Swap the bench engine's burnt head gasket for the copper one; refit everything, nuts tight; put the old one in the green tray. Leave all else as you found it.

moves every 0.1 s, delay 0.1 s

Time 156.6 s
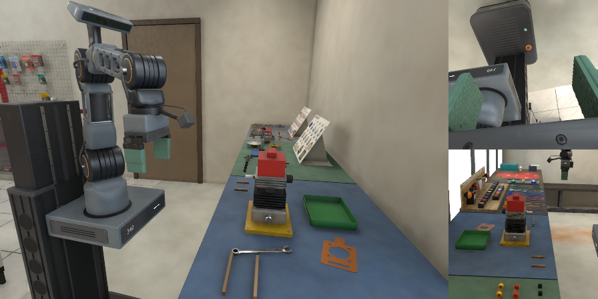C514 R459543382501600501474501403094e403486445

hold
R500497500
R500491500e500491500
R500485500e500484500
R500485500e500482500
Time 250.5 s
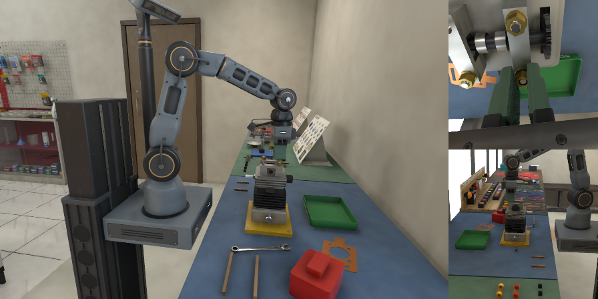C514 R548560455501600500509500600012e469481443

R500500501500501500508
hold
hold
R500500500500504500500
R500500500500524500500
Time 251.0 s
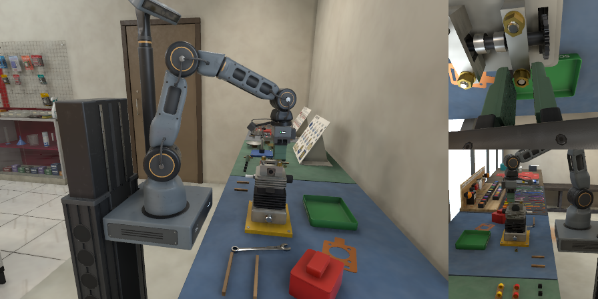C514 R548560455501600500511500599020e469481443

R500500500500546500500
R500500500500557500500
R500499500500559499500
R500499500500559499500
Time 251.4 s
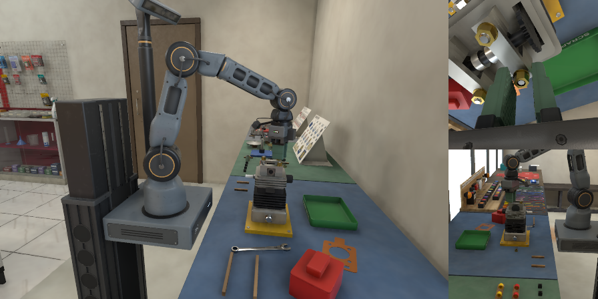C514 R548560455500600500576500565020e469481443

R500500500500559499500
R500501499500560499500
R500500500501560500500
R500499500501559500500
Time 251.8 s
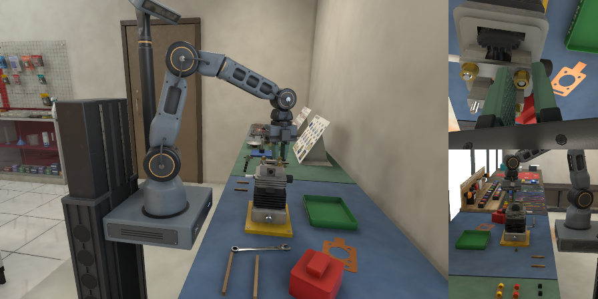C514 R548560455500600500598500483020e469481443

R500500500500559499500
R500501500500559499500
R500500500500559500500
R500500500500559500500
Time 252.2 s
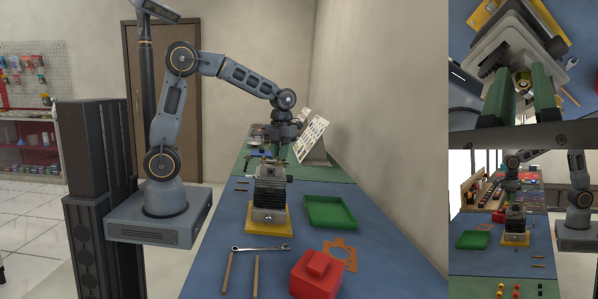C514 R548560455500600500550500414020e469481443

R500500500500559499500
R500500500500560499500
R500499499500560499500
R500500500501559499500
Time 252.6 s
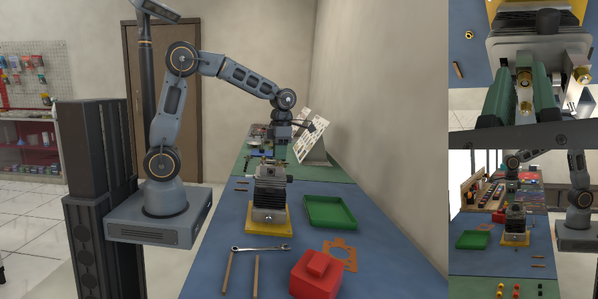C514 R548560455500600499466500406020e469481443

R499500500501559499500
R500500500500559500500
R500500500500559500500
R500500500500559499500
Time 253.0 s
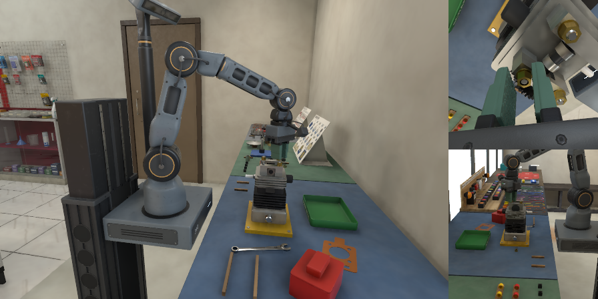C514 R548560455500600500406500465020e469481443

R500500500500560499500
R500500500500560499500
R500500500501555499480
R500500500501535500500
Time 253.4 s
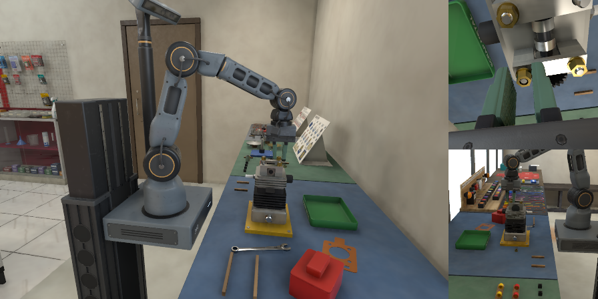C514 R548560455500600500408500540020e469481443

R500500499500513500500
hold
hold
hold
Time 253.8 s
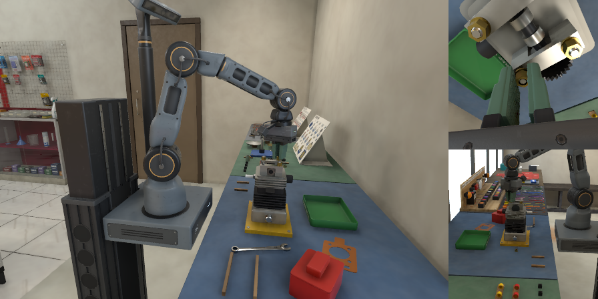C514 R548560455500600500419500558012e469481443

R500500500500496500500
R500500500500476500500
R500500500500454500500
R501500500500443501500
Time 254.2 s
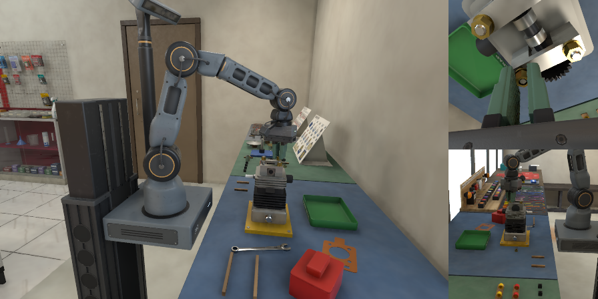C514 R548560455501600500404500527012e469481443

R501500500500441501500
R501499500500441500500
R501499500500441500500
R502499500500440500500
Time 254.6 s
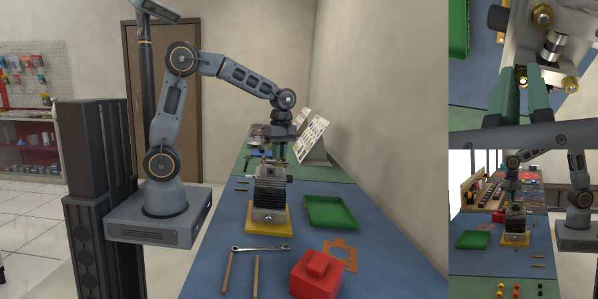C514 R548560455500600500417500444012e469481443

R502499500500440500500
R502499500499441500500
R502499500499441500500
R502499500500441500500
